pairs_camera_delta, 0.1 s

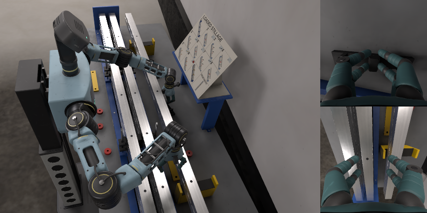R 39 243 1087, -7 67 74, 96 -15 23, 62, tips 19 -39 131, 19 39 131, -19 39 131, -19 -38 131. L 44 -37 1715, -8 67 74, 56 64 -52, 13, tips 19 17 129, 19 -12 128, -19 -17 130, -19 17 130. Base. Camera 1265, 8 -67 -74

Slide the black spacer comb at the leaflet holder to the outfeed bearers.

R: position x=+0 y=+0 z=+0 grip=-1 thumb thumb_x=+0 thumb_y=-1 thumb_z=+0 index index_x=+0 index_y=+0 index_z=+0 middle middle_x=+0 middle_y=+0 middle_z=+0 ring ring_x=+0 ring_y=+0 ring_z=+0 | L: position x=-1 y=+2 z=+3 rotation rx=+0.1 ry=+0.0 rz=-0.1 grip=-13 thumb thumb_x=+0 thumb_y=-14 thumb_z=-6 index index_x=+0 index_y=+18 index_z=-10 middle middle_x=+0 middle_y=+25 middle_z=-13 ring ring_x=+0 ring_y=-25 ring_z=-13 | base forward=+0 left=+0 turn_left=+0.0
